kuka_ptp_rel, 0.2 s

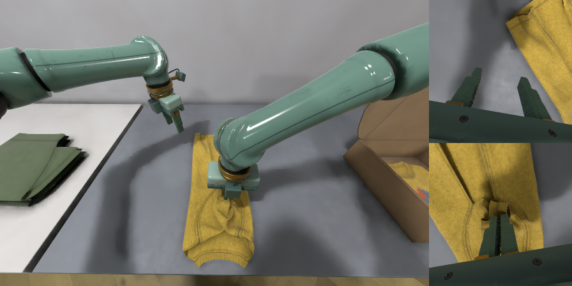R joints 133 14 -120 122 122 -67 118, 395 -39 43, 0 2 -100, -5 -100 -2, 4. L joints 120 28 -102 80 133 -98 36, 616 139 116, 6 -7 -100, -70 -71 1, 55. Torso joints 190. Base. Head 0 45. Camera 217 0 424, 71 0 -71, 0 -100 0

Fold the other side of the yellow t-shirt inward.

R: PTP_REL {A1 -0.11, A2 0.45, A3 1.13, A4 -0.10, A5 0.21, A6 0.75, A7 -0.44}
R: GRIP(5.7)
L: PTP_REL {A1 -0.02, A2 -0.07, A3 0.00, A4 -0.10, A5 0.01, A6 -0.02, A7 -0.02}
